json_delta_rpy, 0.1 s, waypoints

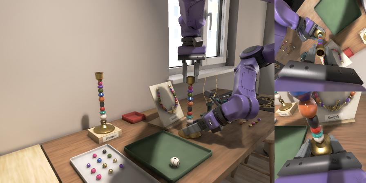R 485 0 28, 83 6 -55, 7 -100 0, 61. L 488 0 224, 0 0 -100, 88 47 0, 29. Base. Camera 192 621 332, 66 -72 -22, -74 -67 -5

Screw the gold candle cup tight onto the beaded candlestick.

{"right": {"position": {"x": 0.6, "y": -1.3, "z": -8.8}, "rotation": {"roll": 0.1, "pitch": 1.8, "yaw": 0.0}, "grip": 0.63}, "left": {"position": {"x": 1.4, "y": -0.9, "z": -1.9}, "rotation": {"roll": 0.0, "pitch": 0.0, "yaw": -35.5}, "grip": 0.00}, "base": {"forward": 0.1, "left": 0.0, "turn_left": 0.0}}
